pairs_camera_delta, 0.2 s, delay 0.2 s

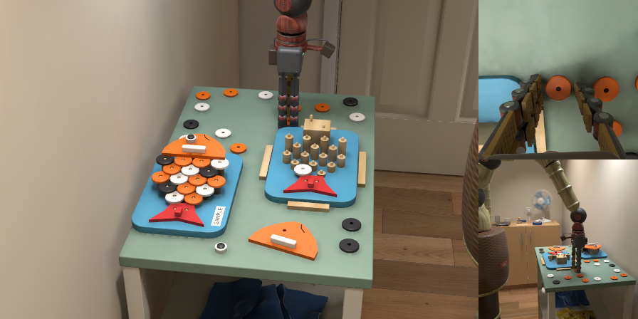R 114 -103 1738, 1 84 55, 15 -54 83, 43. Base. Camera 1669, -2 -84 -55

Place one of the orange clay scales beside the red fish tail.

position x=+0 y=+2 z=+1 grip=-14 | base forward=+0 left=+0 turn_left=+0.0
